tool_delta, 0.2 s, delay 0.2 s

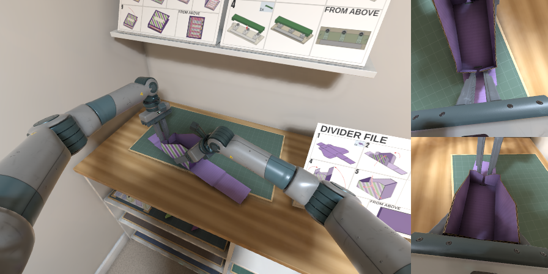R -84 622 551, -52 74 43, 64 0 77, 88. L -182 619 631, 16 98 -13, -64 1 -77, 20. Base. Head 10 43. Camera 649, 0 69 73, 100 0 0

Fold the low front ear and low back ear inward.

R500500500500500500496 L528500505499501500516 B500500500
